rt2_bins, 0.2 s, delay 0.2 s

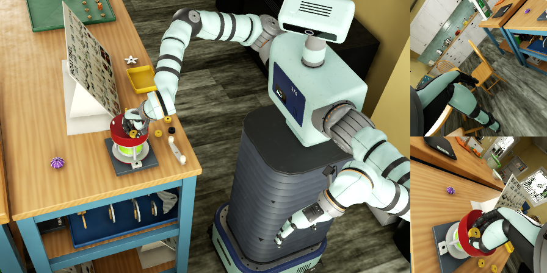R 588 -81 153, 0 -1 -100, 49 -87 0, 14, tips 13 26 103, 22 54 105, 4 52 104. L 356 449 248, 0 0 -100, -100 0 0, 81, tips 13 10 103, 18 -89 104, 3 -90 105. Base. Camera 854 865 1188, -33 -60 -73, -91 40 8

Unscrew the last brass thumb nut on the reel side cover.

0 128 128 128 129 129 220 255 126 119 136 129 133 131 128 133 132 128 128 128 128 128 128 0 128 128 128 128 128 128 128 128 128 128 128 128
